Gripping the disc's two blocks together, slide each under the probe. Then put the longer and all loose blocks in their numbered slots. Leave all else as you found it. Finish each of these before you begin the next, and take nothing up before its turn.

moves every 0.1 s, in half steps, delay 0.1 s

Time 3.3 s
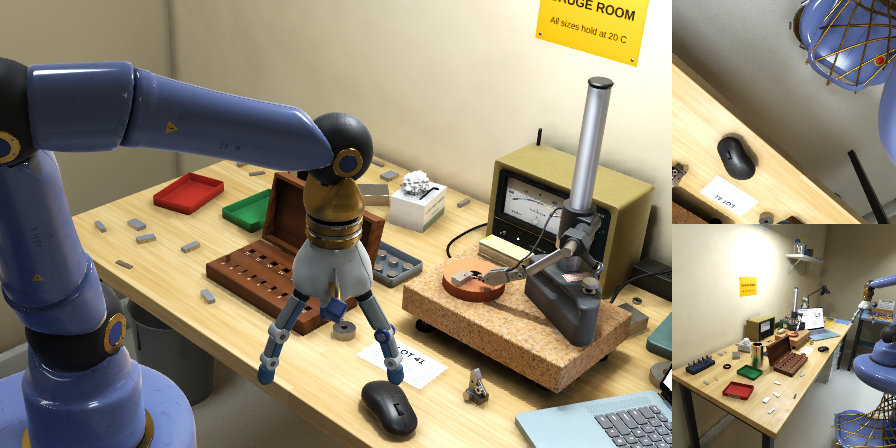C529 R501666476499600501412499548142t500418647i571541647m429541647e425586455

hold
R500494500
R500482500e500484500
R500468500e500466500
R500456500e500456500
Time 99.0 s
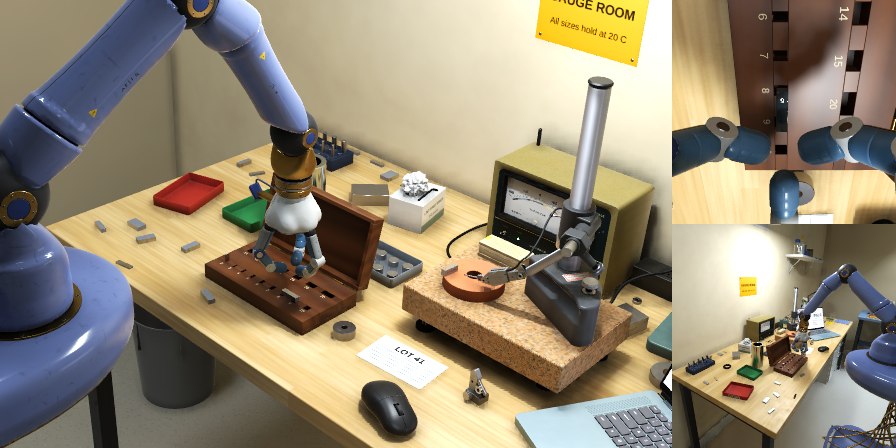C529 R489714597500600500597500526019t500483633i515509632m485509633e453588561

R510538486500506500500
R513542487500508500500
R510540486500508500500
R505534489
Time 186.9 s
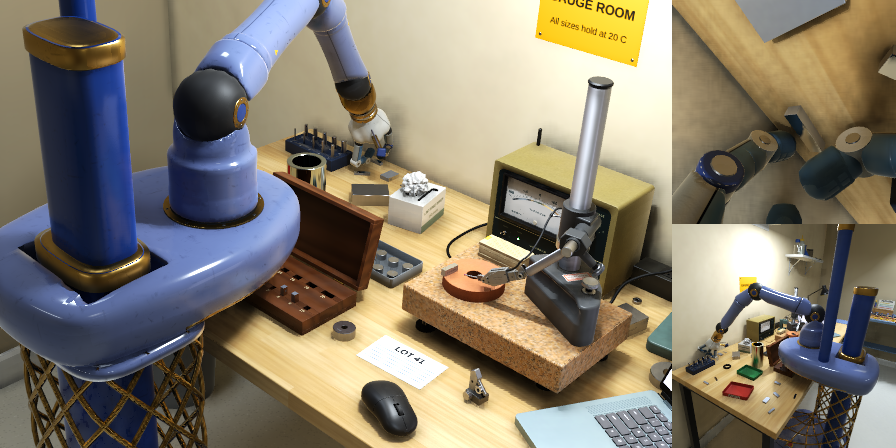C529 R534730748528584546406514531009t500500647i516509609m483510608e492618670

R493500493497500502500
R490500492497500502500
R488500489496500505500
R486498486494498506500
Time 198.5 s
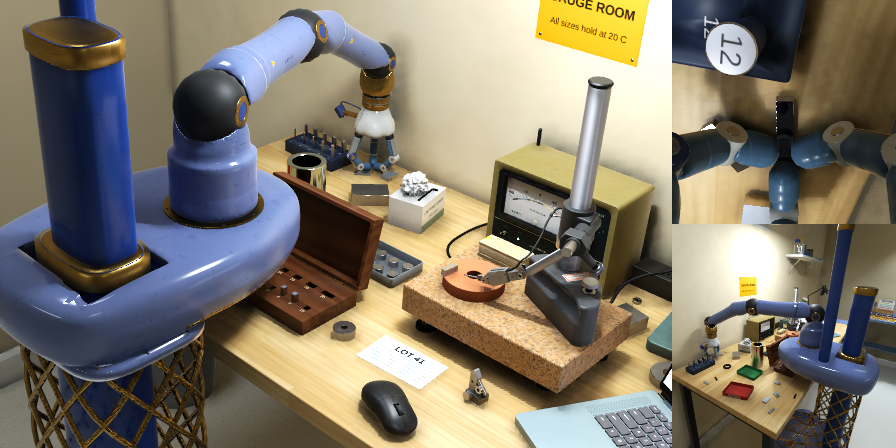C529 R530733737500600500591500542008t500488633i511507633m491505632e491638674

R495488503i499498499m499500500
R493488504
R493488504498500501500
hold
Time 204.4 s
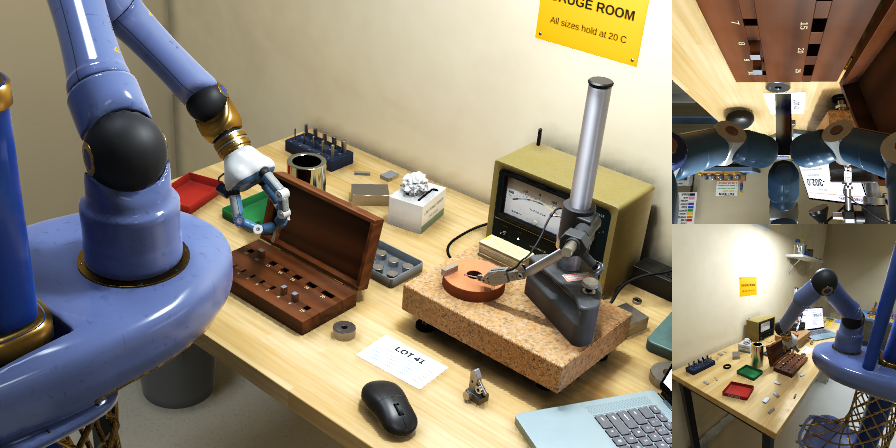C529 R483703609551570449586464536008t500487633i511507633m492504631e403597620

R493542471
R496536483498500501500
R497534492
R499532498
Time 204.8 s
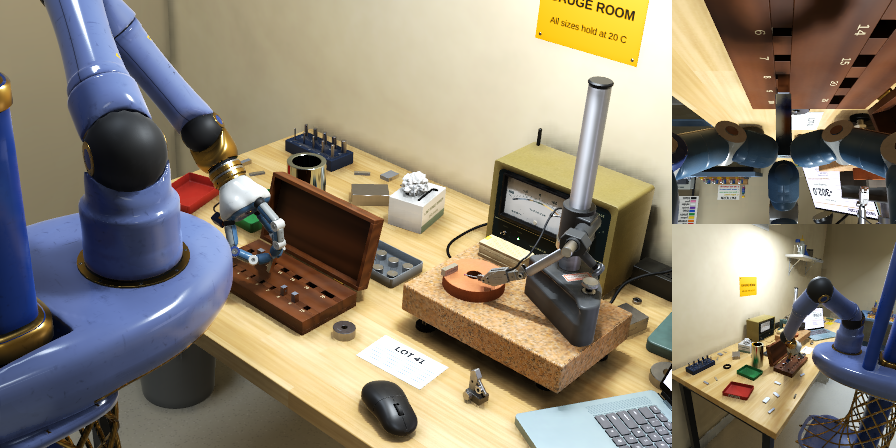C529 R481713603551569449586464536008t500487633i511507633m492504631e402604624

R500526500
R500514500
R500504500
hold
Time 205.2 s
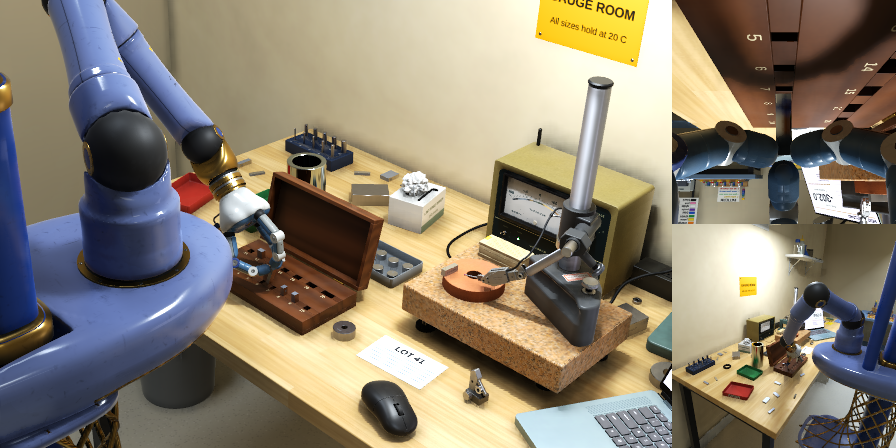C529 R481717603551569449586464536008t500487633i511507633m492504631e403609626

hold
hold
hold
R503500501
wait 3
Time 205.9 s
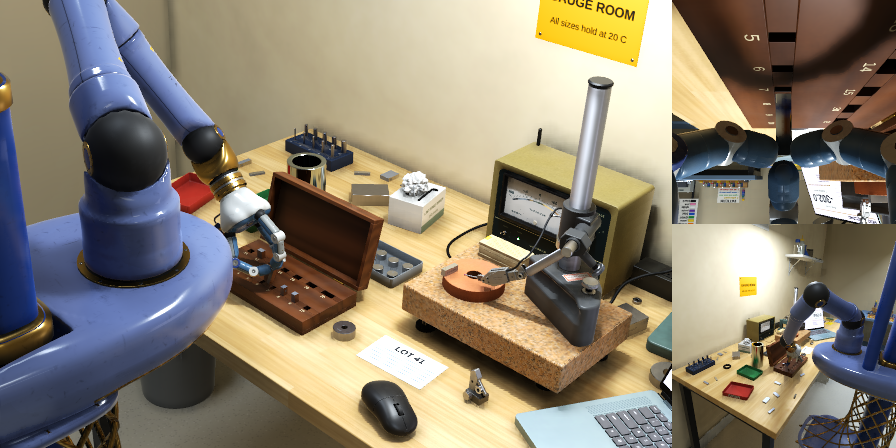C529 R482718603551569449586464536008t500487633i511507633m492504631e403609626

R496500501497500492500
R492500503494502487500
R492502503495502489500
R498506501498502497500
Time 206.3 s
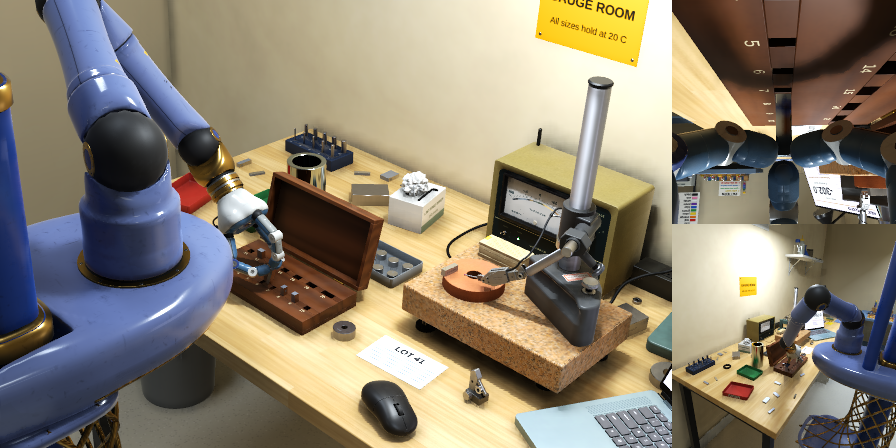C529 R481717604554566447584461537008t500487633i511507633m492504631e400612626

R503506498
R506502494
R507502493
R507502493
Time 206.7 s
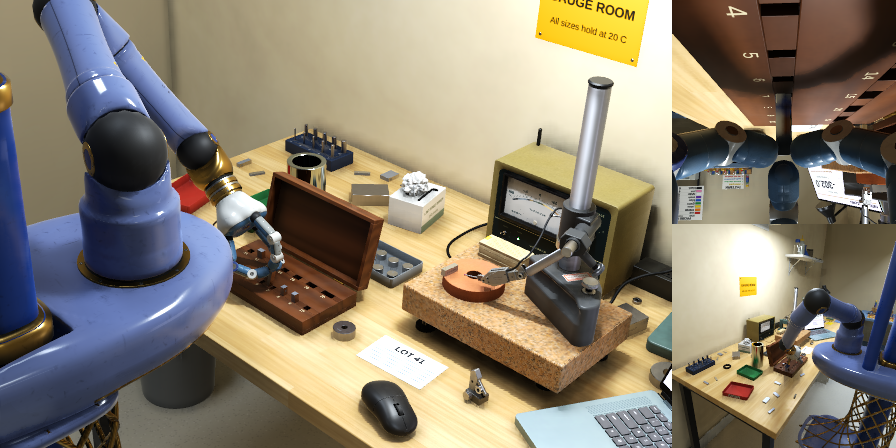C529 R481718603554564446584460536008t500487633i511507633m492504631e399614627

R506502494
R504500495
hold
hold
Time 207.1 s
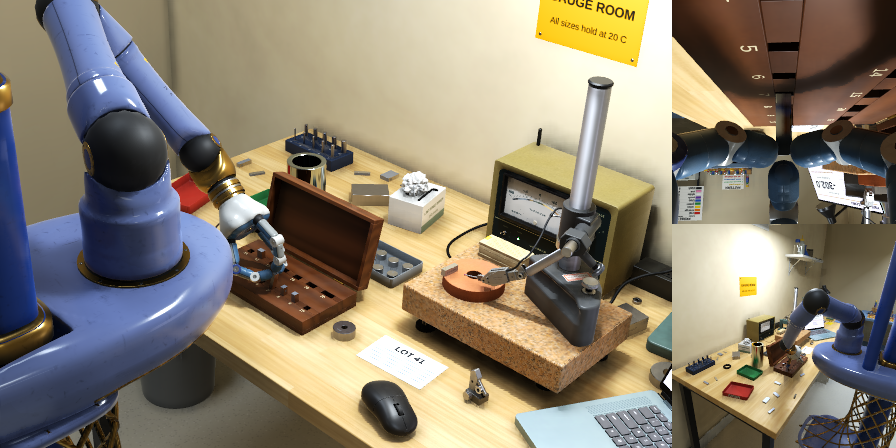C529 R482719602554564446584460536008t500487633i511507633m492504631e400614627

hold
R503500501
R503502501
hold
hold
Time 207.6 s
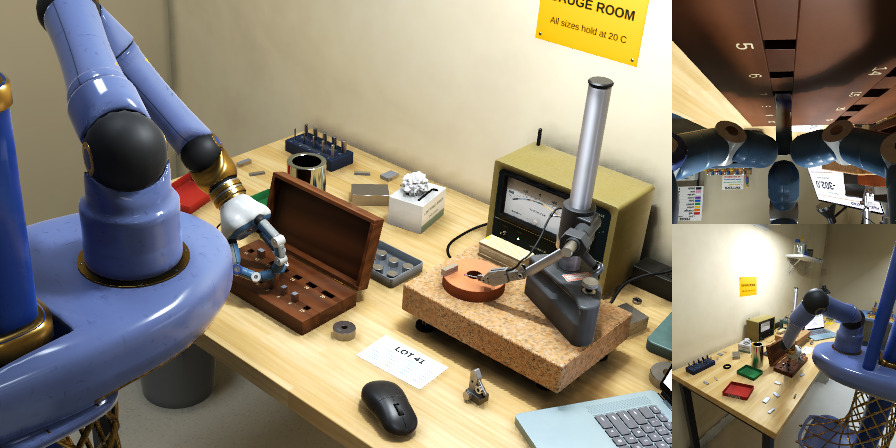C529 R483719602554564446584460536008t500487633i511507633m492504631e400615627

hold
R501498497
hold
R499502498
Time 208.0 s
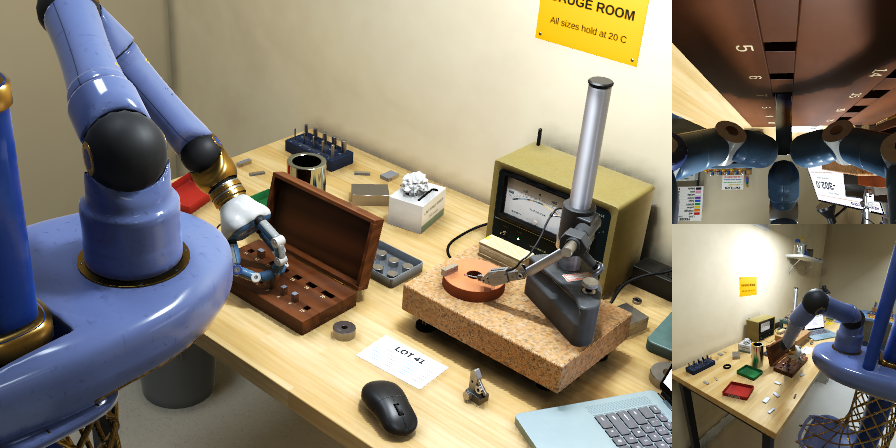C529 R483719602554564446584460536008t500487633i511507633m492504631e400615627

R498504501
R496502505
R494502506
R494502506503500501500
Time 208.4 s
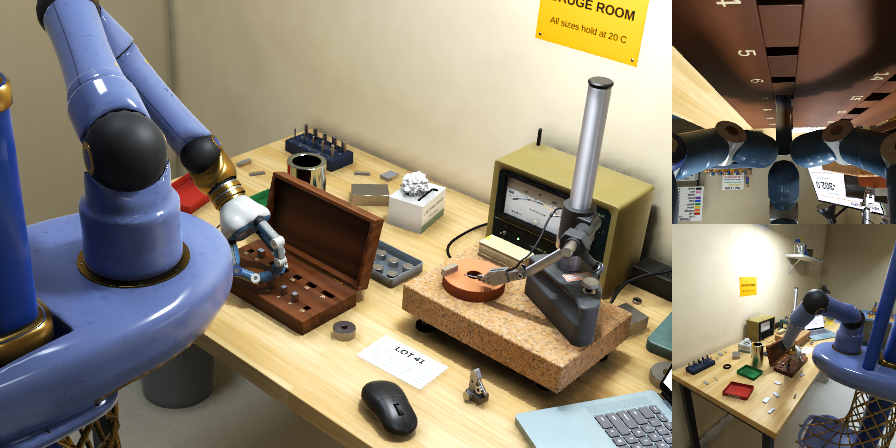C529 R482719602554564446584460536008t500487633i511507633m492504631e400615627

R497502502505500504500
R498502501506500506500
R498502501506500506500
R497504502506500506500
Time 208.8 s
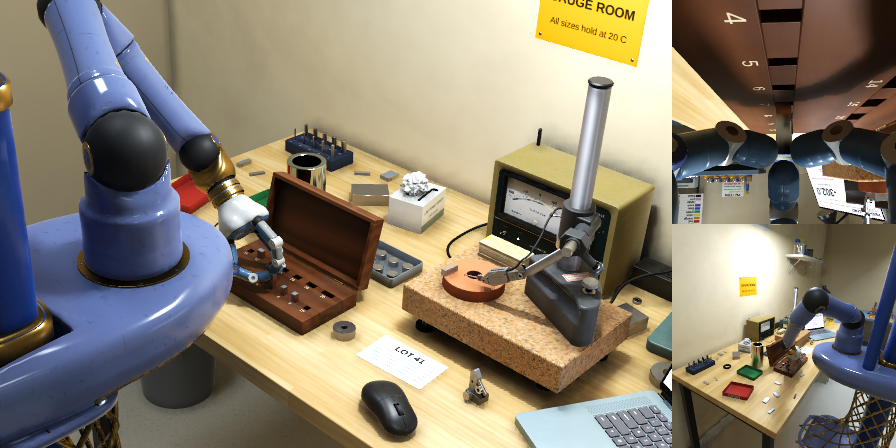C529 R481720603553567448585461535008t500487633i511507633m492504631e401613627

R498506501504500507500t500502499i498497498
R499504503503500505500t500501500i499499499
Rt500499500i501500500
Rt500498500i501501500m499501500
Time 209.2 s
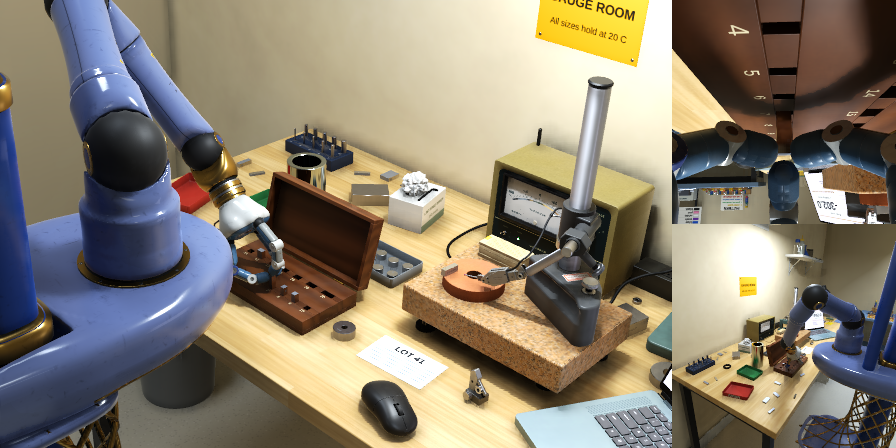C529 R481721604550571450586463534008t500487633i511507633m492504631e404611627

Rt500497500i502501500m498501500
Rt500497500i503502500m495503501
hold
Rm496502502
